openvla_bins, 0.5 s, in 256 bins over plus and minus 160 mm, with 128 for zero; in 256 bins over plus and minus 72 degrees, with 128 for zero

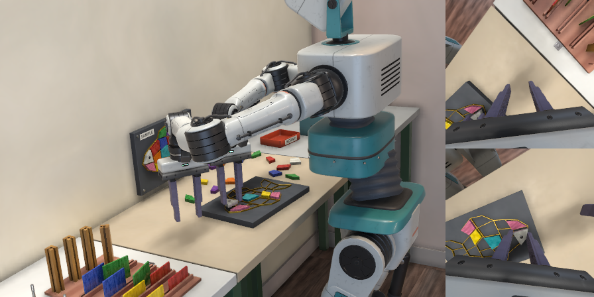R 26 147 1844, 7 95 29, -92 18 -34, 38. L -95 180 1703, 7 95 31, -94 17 -30, 51. Base. Camera 751, -8 -95 -30

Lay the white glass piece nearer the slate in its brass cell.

129 134 129 128 129 129 64 128 128 128 128 128 128 101 128 128 128
